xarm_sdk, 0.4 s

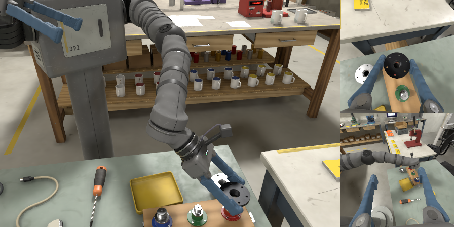R 401 -147 1277, 57 69 -44, 80 -59 10, 124. L 789 64 926, 55 43 -72, 62 -78 0, 72. Camera 1068 -340 1460, -68 50 -54, 59 81 0
right.set_servo_cartesian([401.4, -147.0, 1276.9, 166.9, -62.9, 65.0])
right.set_gripper_position(850)
left.set_servo_cartesian([788.6, 63.5, 926.1, 179.8, -44.1, 38.4])
left.set_gripper_position(496)

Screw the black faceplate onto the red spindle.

right.set_servo_cartesian([401.2, -147.0, 1276.9, 167.0, -62.9, 65.0])
left.set_servo_cartesian([788.8, 65.4, 919.2, 179.7, -44.0, 38.5])
left.set_gripper_position(455)
